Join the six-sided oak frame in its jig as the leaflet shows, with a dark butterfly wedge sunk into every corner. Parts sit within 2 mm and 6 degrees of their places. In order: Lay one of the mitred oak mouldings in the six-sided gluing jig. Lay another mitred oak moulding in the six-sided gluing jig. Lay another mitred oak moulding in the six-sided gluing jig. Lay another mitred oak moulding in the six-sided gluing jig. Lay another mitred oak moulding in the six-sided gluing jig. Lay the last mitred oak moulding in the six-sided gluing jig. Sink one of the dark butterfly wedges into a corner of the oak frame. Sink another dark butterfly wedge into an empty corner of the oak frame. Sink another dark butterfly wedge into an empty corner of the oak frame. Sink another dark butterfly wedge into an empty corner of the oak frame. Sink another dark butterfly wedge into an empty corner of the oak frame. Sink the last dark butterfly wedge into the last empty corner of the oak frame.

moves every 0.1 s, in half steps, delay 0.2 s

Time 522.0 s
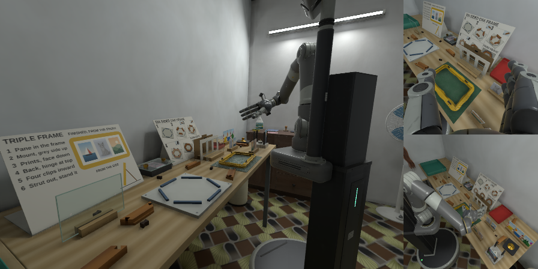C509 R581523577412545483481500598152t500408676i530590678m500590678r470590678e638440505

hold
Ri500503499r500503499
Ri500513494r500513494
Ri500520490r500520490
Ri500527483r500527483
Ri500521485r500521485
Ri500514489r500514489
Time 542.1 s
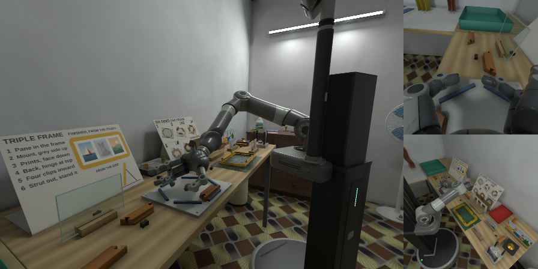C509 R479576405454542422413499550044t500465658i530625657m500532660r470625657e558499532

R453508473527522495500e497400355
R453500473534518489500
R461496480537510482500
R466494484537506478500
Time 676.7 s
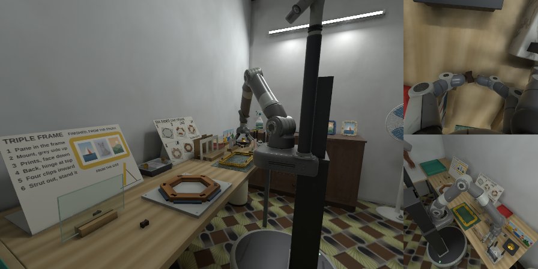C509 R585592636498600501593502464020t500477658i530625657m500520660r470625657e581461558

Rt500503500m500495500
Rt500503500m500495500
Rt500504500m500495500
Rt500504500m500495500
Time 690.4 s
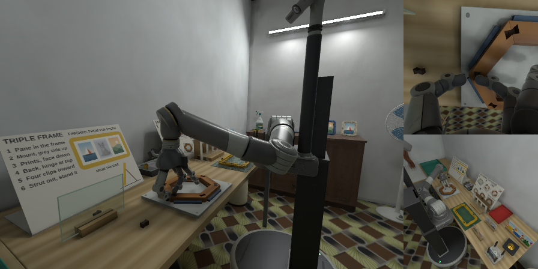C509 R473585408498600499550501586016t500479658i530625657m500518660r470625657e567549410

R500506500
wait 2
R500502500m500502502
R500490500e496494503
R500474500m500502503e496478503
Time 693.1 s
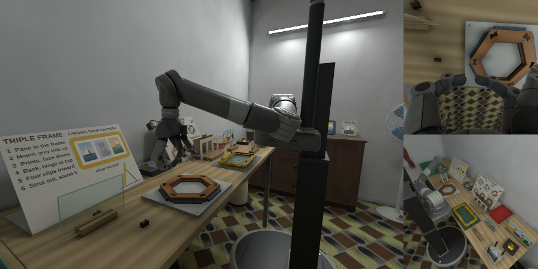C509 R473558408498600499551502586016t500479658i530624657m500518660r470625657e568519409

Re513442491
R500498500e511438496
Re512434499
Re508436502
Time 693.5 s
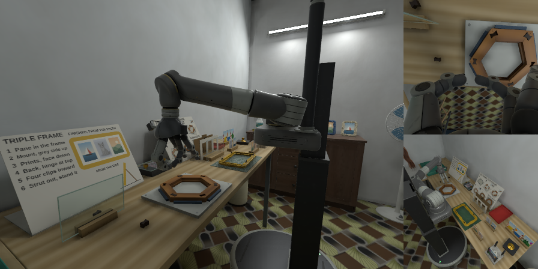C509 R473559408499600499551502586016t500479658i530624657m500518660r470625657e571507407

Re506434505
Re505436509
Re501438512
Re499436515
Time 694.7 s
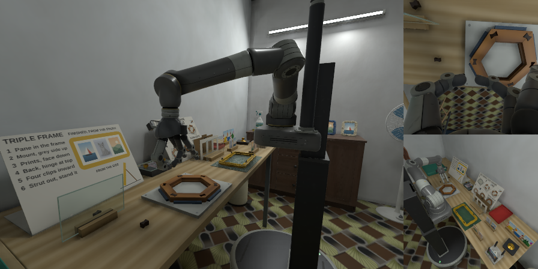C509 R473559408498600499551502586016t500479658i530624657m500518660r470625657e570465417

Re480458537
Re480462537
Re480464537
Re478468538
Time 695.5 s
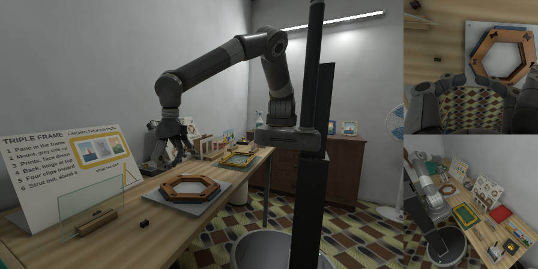C509 R473559408498600499550501586016t500479658i530624657m500518660r470625657e561448433

Re476482537
Re476484537
Re477488535
hold
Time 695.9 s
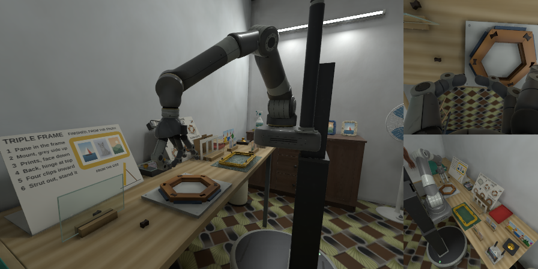C509 R473559408498600499550501586016t500479658i530624657m500518660r470625657e556444441

hold
hold
R500500509501494507500t500496500m500505500
R499500517499488515500
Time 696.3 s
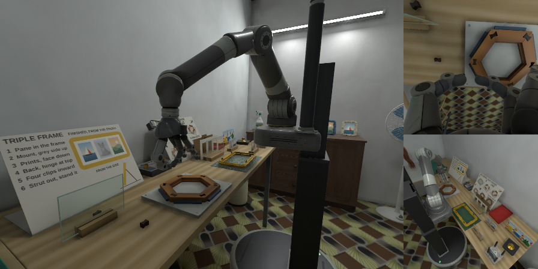C509 R473558408498600499551501586016t500479658i530624657m500518660r470625657e553442446

R500498524499482522500
R498500532499476526500
R496496542497468530500
R496490551495460531500
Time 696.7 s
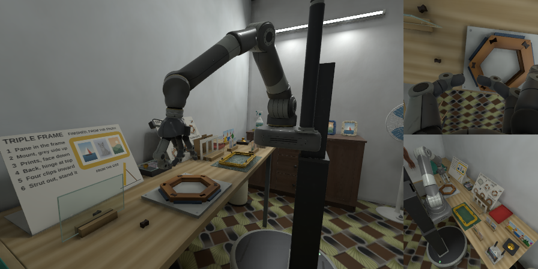C509 R473559411489599498543506590024t500476658i530624657m500523660r470625657e557438448

R494484559495456524500
R491482562495454515500
R486482567500450509500
R482480576511446505500
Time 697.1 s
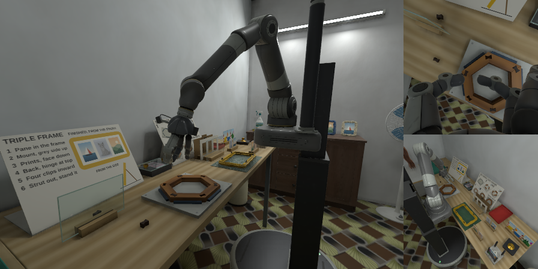C509 R471557422470595489512515598025t500475658i530624657m500523660r470625657e562428460

R478482580522446501500
R472486578529450498500
R469494576533450500500
R465502579529448505500
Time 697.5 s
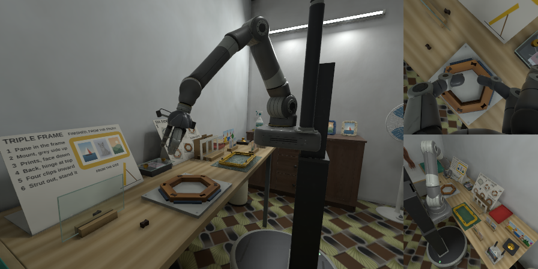C509 R467552438471594484472507596025t500475658i530624657m500523660r470625657e558424476

R464510576518450508500
R466516568507452508500
R469520561502454505500
R468524558498456504500
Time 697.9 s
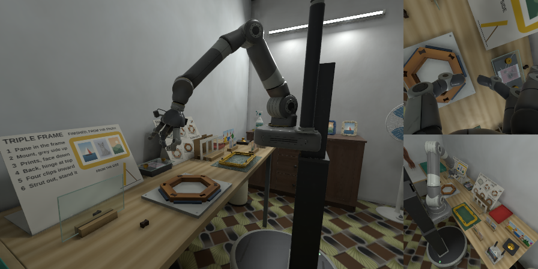C509 R460553454472596492437488577025t500475658i530624657m500523660r470625657e554425482

R467526557496456503500
R464528558497454501500
R457534564503450499500
R451538567509446500500
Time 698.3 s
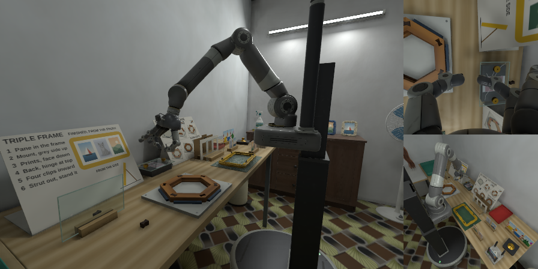C509 R453558467473595483415485551025t500475658i530624657m500523660r470625657e545429498

R449538567515444505500
R449530562522444510500
R449522558527446513500
R449518553528448515500
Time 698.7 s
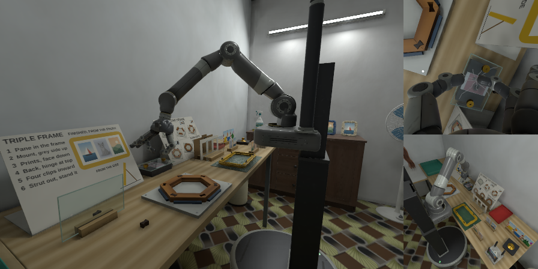C509 R443566481481596480402483511025t500475658i530624657m500523660r470625657e534440511

R450516550527448517500
R453514549527448517500
R451516548525448514500
R453524544523450507500
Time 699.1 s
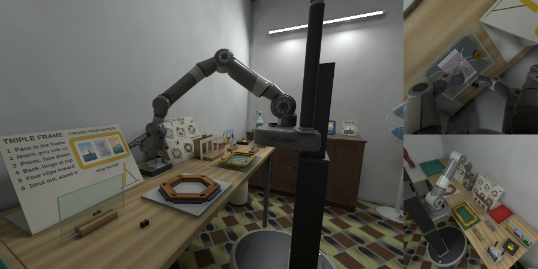C509 R432570494477597490409475467025t500475658i530624657m500523660r470625657e528448514

R456530541521456499500
R463532536519462493500
R471530528518472491500
R476528522514480489500
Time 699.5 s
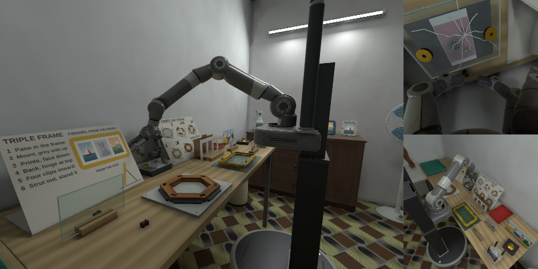C509 R421575504475597497430480431025t500475658i530624657m500523660r470625657e523457517

R482522516512484488500
R490516513511490492500
R496508505
hold
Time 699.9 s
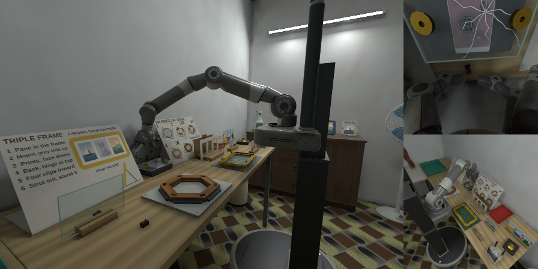C509 R416582510484599504443494418025t500475658i530624657m500523660r470625657e516470515

R499500502500500500500
hold
hold
R500510500
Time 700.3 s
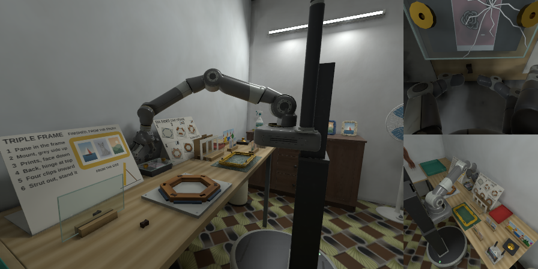C509 R415583510485599506445496417025t500475658i530624657m500523660r470625657e515472514

R499520502
R497526501
R497524501
R500522500
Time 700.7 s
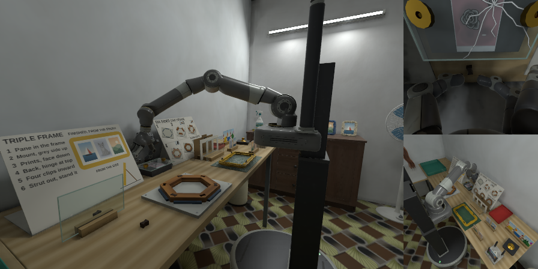C509 R415585511485599506445497417025t500475658i530624657m500523660r470625657e514474514

R500518500
R498512499
R500508500
hold
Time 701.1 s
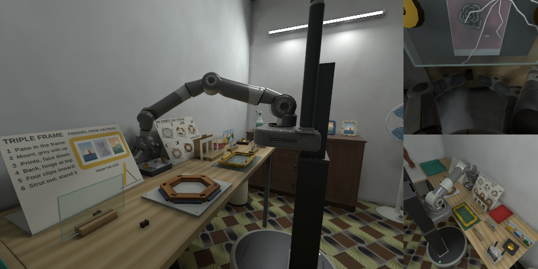C509 R415590511485599506444497417025t500475658i530624657m500523660r470625657e513477514

hold
R500500500
Rt500507500m500494500
hold
Rm500494500
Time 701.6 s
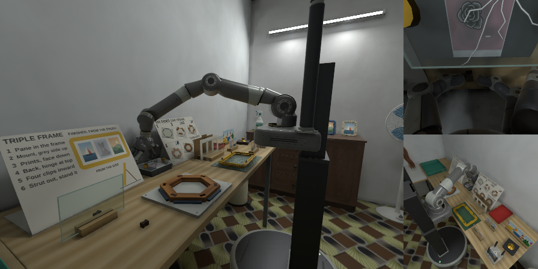C509 R415591511485599506444496417025t500475658i530624657m500523660r470625657e513478514

Rt500504500m500494500
Rm500494500
Rt500503499m500494499
Rt500504499m500494499
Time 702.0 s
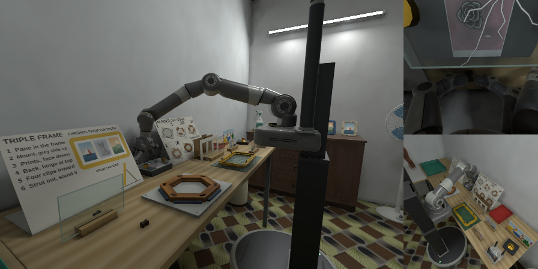C509 R415591511485599506445496417012t500482659i530624657m500516661r470625657e513478514

Rt500504500m500495500
Rt500500499m500498499
Rt500502497i500498502m500495496r500496503
Rt500504496i500494505m500491494r500493506
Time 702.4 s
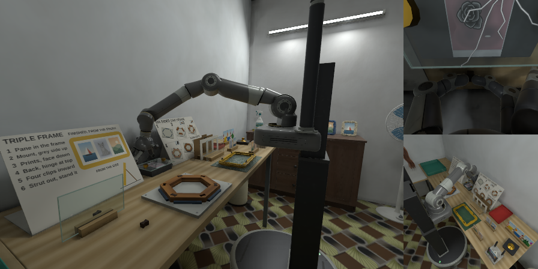C509 R415591511485599506445496417005t500484659i530624657m500512661r470625657e513478514

Rt500505496i500491508r500493506
Rt500506497i500492507m500491495r500492506
R501490498499500502500i500492506r500492506
R504474495497502505500i500492505r500492506
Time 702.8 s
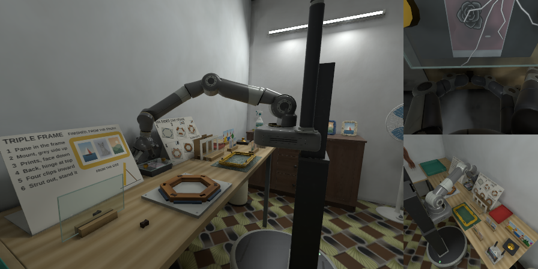C509 R415591511485599506445496417005t500483658i530619662m500511660r470619662e513478514

R509458491497506512500r500492505
R515446483493508519500i500499500r500492505
R527440471491514524500r500492505
R542436458488522530500r500492505
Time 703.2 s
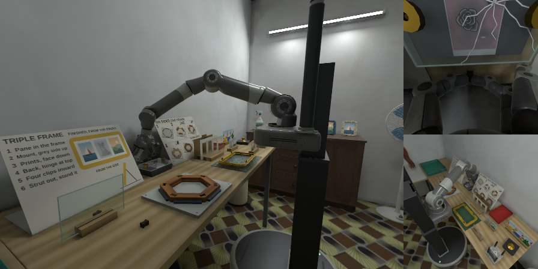C509 R415586509480598505443493418005t500483658i530605672m500511660r470609669e515471515

R559446446486530525500
R576464436483538512500
R586486434483544499500
R589506438482544487500
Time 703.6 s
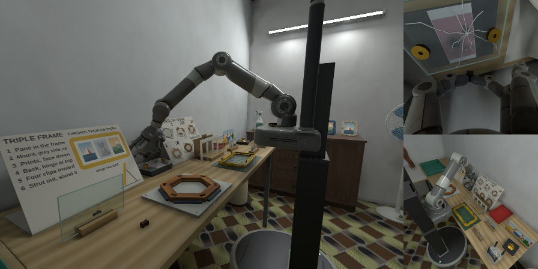C509 R424573500462592502434474430005t500483658i530602674m500511660r470600675e527448511

R588520440481542480500
R589526442482544478500
R590520436485544480500
R589510429489546486500
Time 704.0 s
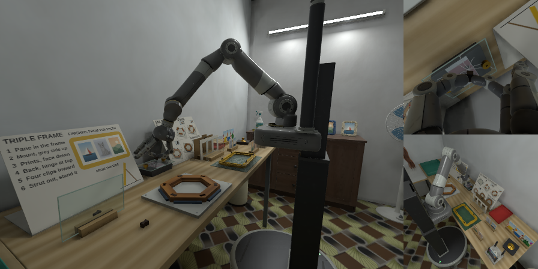C509 R443573486468595501414471459005t500483658i530602674m500511660r470599675e535438500

R585502427492546494500
R576494427494544499500
R572490428495544502500
R570490422491544505500
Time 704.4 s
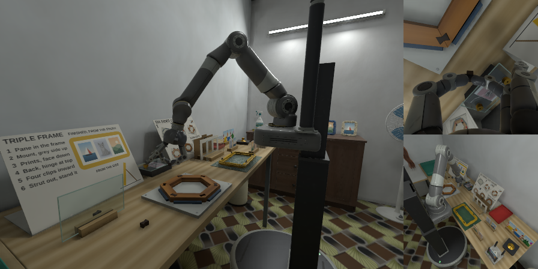C509 R463576472477597501403477495005t500483658i530602674m500511660r470599675e541433487

R570492416487544505500
R568498412482544505500
R565504409480544504500
R559508402483544499500
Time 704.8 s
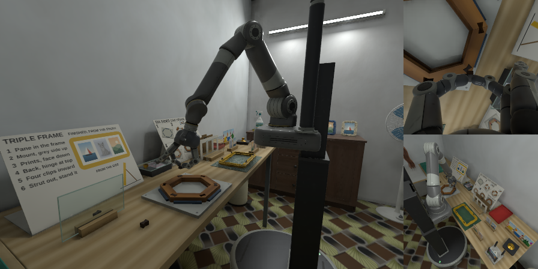C509 R480574452474596502409475534005t500483658i530602674m500511660r470599675e556427468

R554508399486544491500
R545510404492542483500
R537510411498540477500
R529510425502536472500
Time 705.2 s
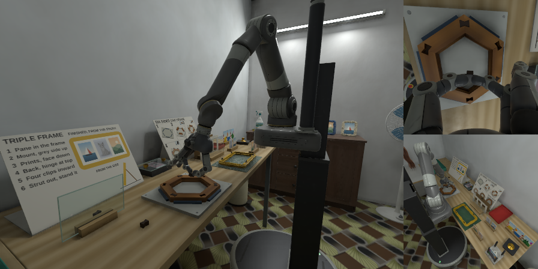C509 R492575433475597499424481562005t500483658i530602674m500511660r470599675e562428458

R522508440505530469500
R514504456507522470500
R510504469506516474500
R506502478503512479500
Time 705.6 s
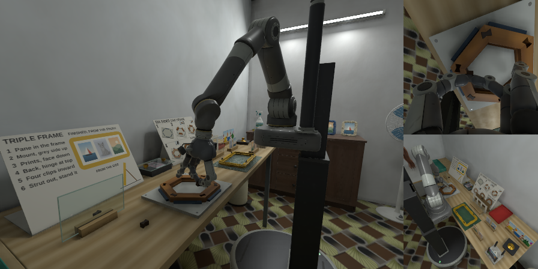C509 R499577416495600505442493581005t500483658i530602674m500511660r470599675e560436448

R504502486503508484500
R502500492502504492500
hold
R501500503498500499500
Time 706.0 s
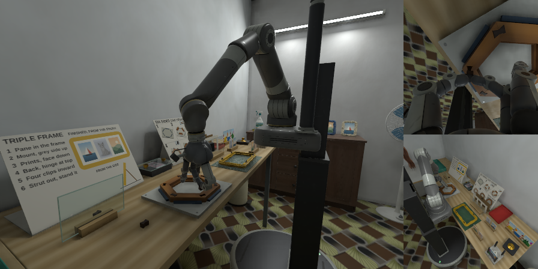C509 R501578411511599509450498586005t500483658i530602674m500511660r470599675e555442444

R501500503
hold
hold
R501502503
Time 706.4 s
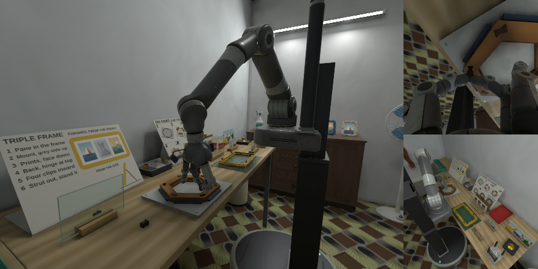C509 R501578411513599508450499587005t500483658i530602674m500511660r470599675e554443444

R503506504
R501510503
R502512501
R500510500
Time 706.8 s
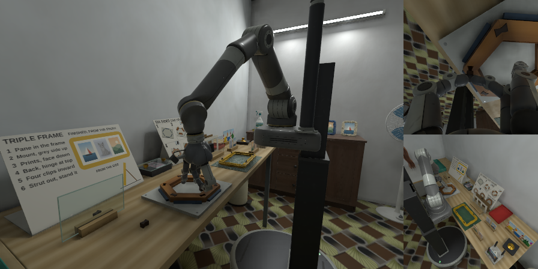C509 R501579411513599508450499587005t500483658i530602674m500511660r470599675e554443444

R500510500
R500510500
R500510500
R500508500
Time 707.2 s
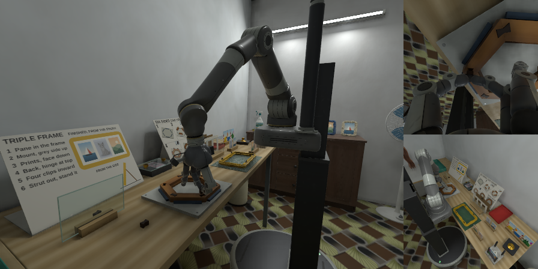C509 R501581411513599508450499587005t500483658i530602674m500511660r470599675e553444444

R500506500
R499506502
R499506502
R502508501
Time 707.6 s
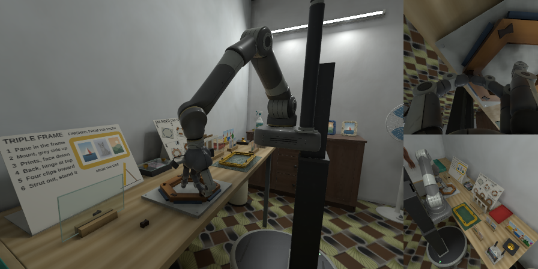C509 R501583411513599508450499587005t500483658i530602674m500511660r470599675e552445443

R502508501
hold
hold
Ri500506497r500500499
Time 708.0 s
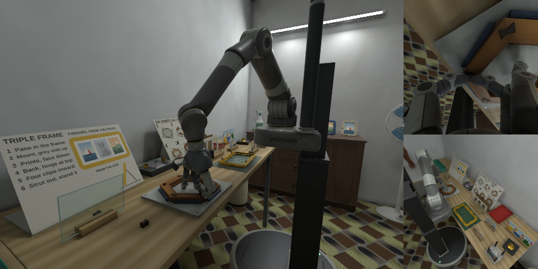C509 R501585411513599508450499587005t500483658i530602674m500511660r470599675e552446443

Rt500503498i500503498m500496498
R500500500t500499500i500499500m500501500r500501500
Rt500498500i500496503m500502500r500501500
Rt500497500i500495503m500503500
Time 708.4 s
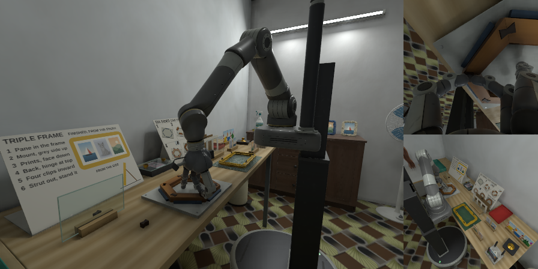C509 R501585411513599508450499587005t500483658i530605672m500511660r470598675e552446443

Rt500498500i500505497m500505500r500508496
Ri500515490r500515491
Ri500513491r500518488
Ri500511492
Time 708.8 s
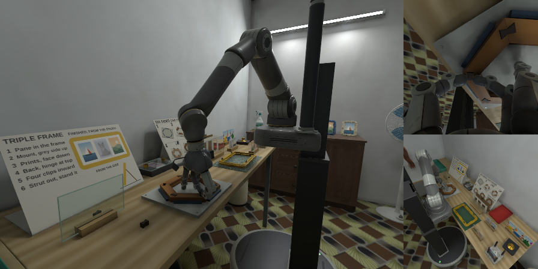C509 R501585411513599508450499587012t500481658i530607671m500516660r470608670e552446443

R500498500t500498500i500510492m500502500
Ri500510492r500505496
R500494500r500505496
R500490500r500505496
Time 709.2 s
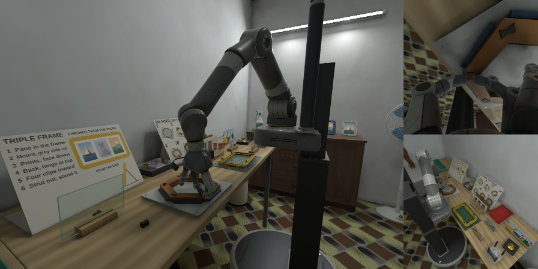C509 R501584411513599508450499587014t500480658i530619662m500517660r470618663e552446443

R503490499r500505496
R505492498i500501499
R508494493
R511496490r500502498
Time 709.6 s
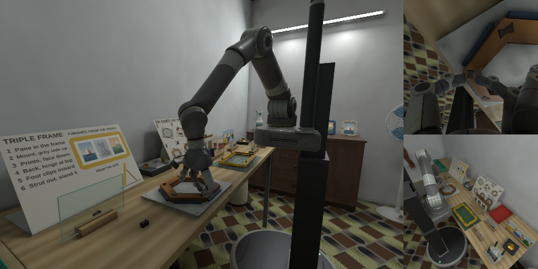C509 R502583411513599508450499587016t500479658i530624658m500518660r470623658e552445443

R511500490
R508506493
R504510497i500502498
R501512498r500503497
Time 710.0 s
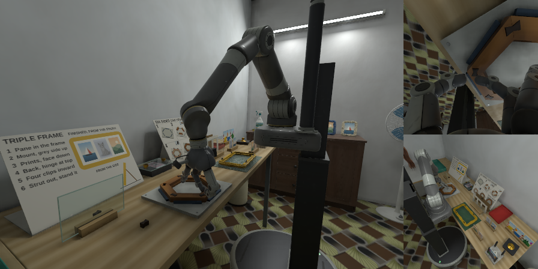C509 R504583409513599508450499587016t500479658i530623658m500518660r470623659e554445442

R500512500
R500510500
R500508500
Rm500501501
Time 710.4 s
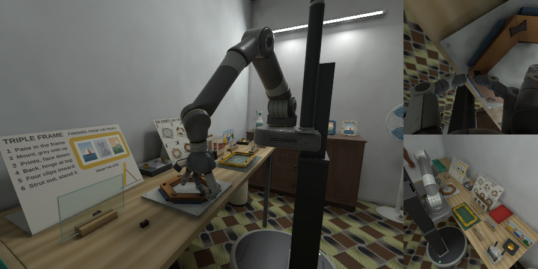C509 R504585408513599508450499587016t500479658i530623659m500518659r470622659e553446441

R502504501m500502502
hold
Rm500503503
hold
R500492500m500503504
R500474500t500499500m500505504
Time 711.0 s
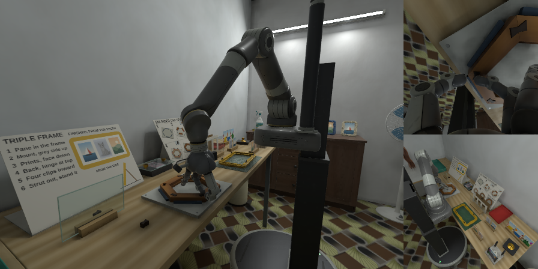C509 R504585408512599508450499587015t500479658i530623659m500517658r470622659e553446441

R497460501500494504500t500494500m500509502
R497456501500486509500m500505499
R497466496500484509500
R497480496500484509500m500500498
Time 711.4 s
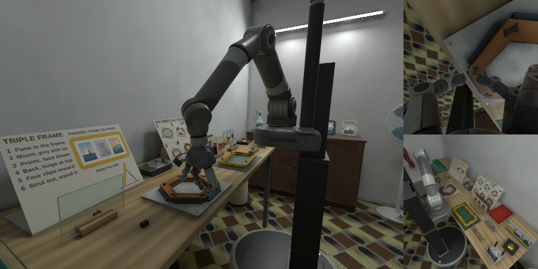C509 R503579408510599508447498585024t500476658i530623659m500524662r470622659e555443443

R498492499501490507500
hold
R500500500
hold
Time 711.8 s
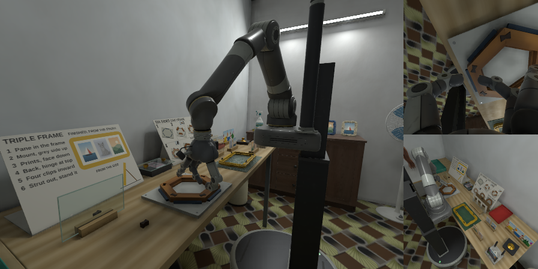C509 R503575408503600509440495580028t500473658i530623659m500525660r470622659e560439444

hold
R500492504501494498500
R499480511502484496500
R499462517504474491500
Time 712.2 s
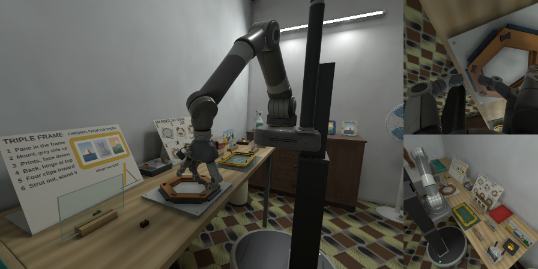C509 R503575408503599509439494579028t500473658i530623659m500525660r470622659e560439444

R501446522504462486500
R501434521496450480500
R508430521488436474500
R509440518478430472500
